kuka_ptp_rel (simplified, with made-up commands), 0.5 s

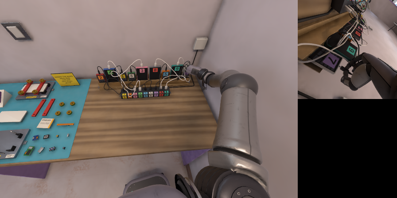R joints 103 39 -3 54 -75 61 -32, 668 -423 993, 93 -27 -24, 31 94 16, 0, tips 13 31 91, 16 45 93, 6 38 53, -8 37 46. Torso joints 820. Base. Head -15 53. Camera 121 -20 1485, 58 -15 -80, -26 -97 0

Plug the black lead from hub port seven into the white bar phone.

PTP_REL {A1 -1.91, A2 -0.10, A3 0.65, A4 -1.93, A5 0.12, A6 0.43, A7 2.23}
